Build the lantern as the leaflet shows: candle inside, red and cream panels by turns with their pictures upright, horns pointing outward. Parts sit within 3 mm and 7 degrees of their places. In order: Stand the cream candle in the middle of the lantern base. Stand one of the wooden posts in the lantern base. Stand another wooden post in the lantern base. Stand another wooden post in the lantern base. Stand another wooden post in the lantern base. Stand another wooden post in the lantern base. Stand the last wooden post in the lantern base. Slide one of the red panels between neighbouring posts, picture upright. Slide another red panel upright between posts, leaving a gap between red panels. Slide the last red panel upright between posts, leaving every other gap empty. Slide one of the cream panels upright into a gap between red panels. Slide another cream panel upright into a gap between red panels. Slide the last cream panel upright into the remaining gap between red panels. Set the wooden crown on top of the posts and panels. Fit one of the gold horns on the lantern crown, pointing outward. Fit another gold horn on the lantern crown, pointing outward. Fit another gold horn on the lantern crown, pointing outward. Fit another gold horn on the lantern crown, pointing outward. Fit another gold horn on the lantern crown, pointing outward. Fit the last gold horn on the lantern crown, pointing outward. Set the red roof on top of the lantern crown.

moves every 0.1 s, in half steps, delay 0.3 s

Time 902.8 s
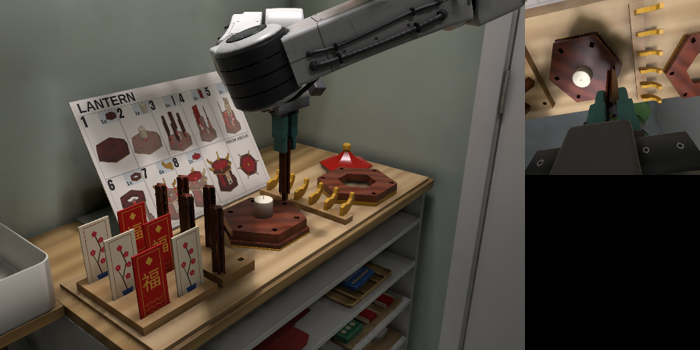C522 R510592511500600500565500576017e499535429

hold
R500500498
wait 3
R500502502
R498506502
R498512500
R500514500
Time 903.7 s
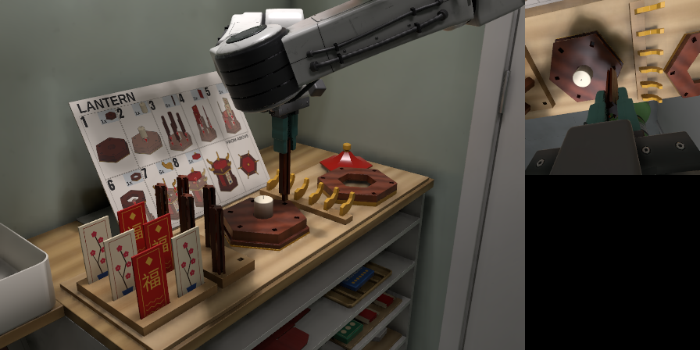C522 R510592511500600500565500576017e499535429

R500518500
R500520500
R500518500
R500516500
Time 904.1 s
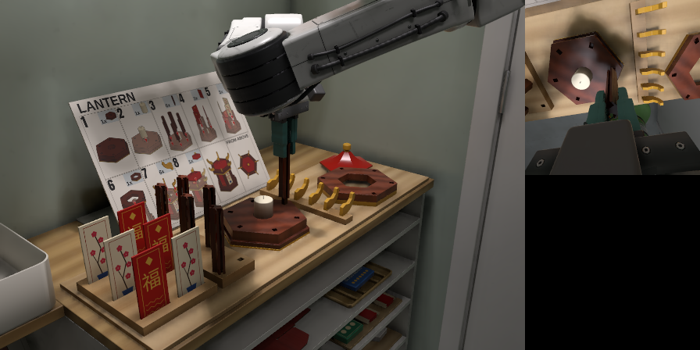C522 R510595511500600500565500576017e500537429

hold
hold
hold
R500502500500500502510
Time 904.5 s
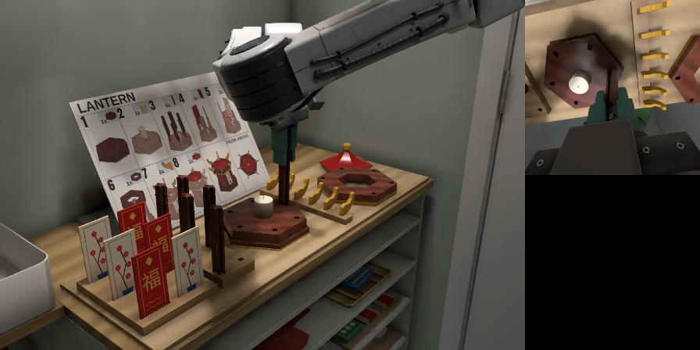C522 R510599511500600500565500576017e500538429

hold
hold
hold
hold
hold
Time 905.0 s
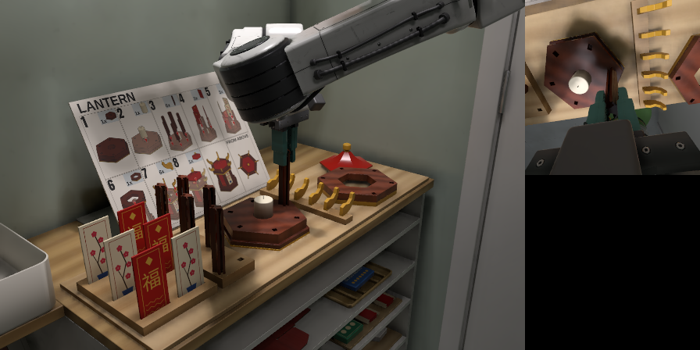C522 R510599511500600500565500576017e500538429

R502498500
hold
hold
hold
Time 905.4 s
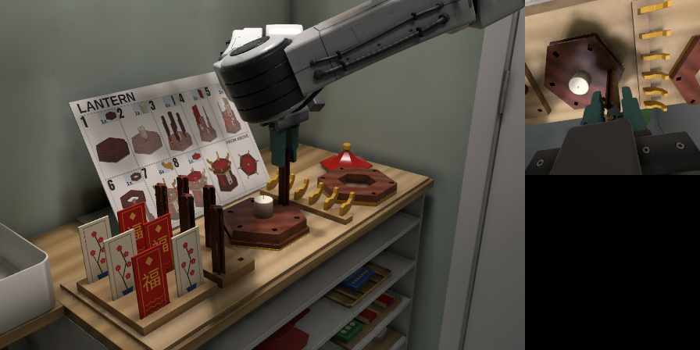C522 R509599511500600500565500576027e500538429

R500482500
R498464498
R492454489e490472490
R480454477500500498503e491470475
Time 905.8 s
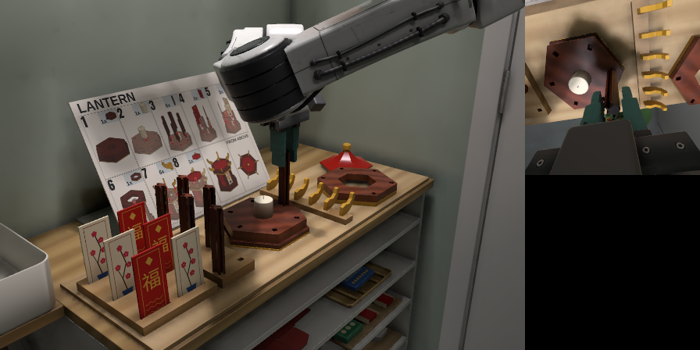C522 R510598511500600500565500576027e500538429

R457466453e499474449
R439480432e507478426
R426492416500502500500e515482414
R421498411e519486417
